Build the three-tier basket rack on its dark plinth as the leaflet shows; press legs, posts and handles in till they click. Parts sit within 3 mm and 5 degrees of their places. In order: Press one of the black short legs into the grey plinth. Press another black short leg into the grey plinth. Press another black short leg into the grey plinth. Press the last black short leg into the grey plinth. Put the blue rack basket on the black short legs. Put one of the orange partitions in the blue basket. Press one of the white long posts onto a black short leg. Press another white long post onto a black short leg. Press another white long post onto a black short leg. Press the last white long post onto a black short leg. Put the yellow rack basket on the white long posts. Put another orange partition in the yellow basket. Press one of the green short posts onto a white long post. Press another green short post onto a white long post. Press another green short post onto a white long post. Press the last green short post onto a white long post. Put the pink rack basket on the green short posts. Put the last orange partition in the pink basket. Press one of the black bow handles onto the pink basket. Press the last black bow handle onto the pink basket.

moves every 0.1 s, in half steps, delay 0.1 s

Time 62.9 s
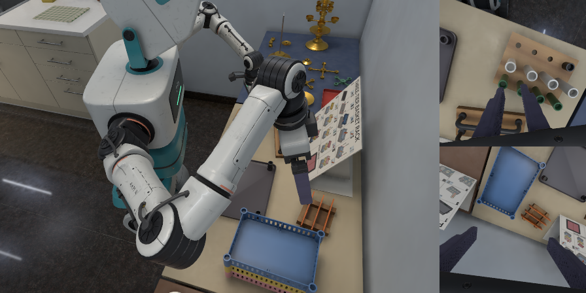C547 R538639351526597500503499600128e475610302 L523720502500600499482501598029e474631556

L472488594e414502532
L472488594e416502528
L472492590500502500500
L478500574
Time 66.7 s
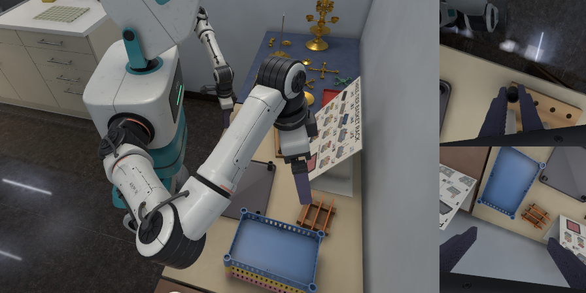C547 R538639351526597500503499600128e475610302 L495733490501600501481499598019e474637556

L512494394
L522494396498498500500e606514420
L528496396e596512412
L528498400498498500500e578518412
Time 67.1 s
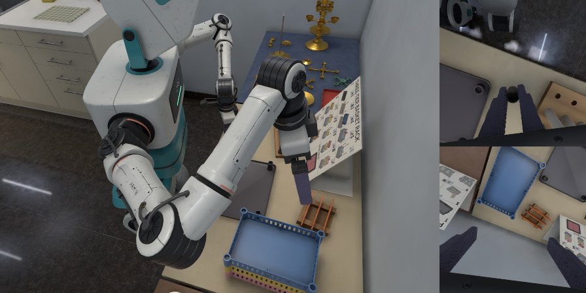C547 R538639351526597500503499600128e475610302 L497732470500600501480499598019e492640543

L522506418498498500500e556516428
L516512442498498500500
L508508470
hold
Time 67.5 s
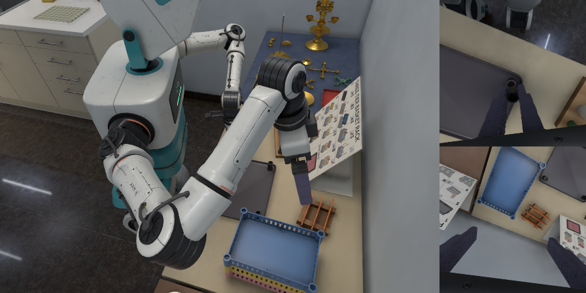C547 R538639350526597500503499600128e475610302 L501733454500600500478500598019e506644526

hold
hold
hold
hold
L500518500
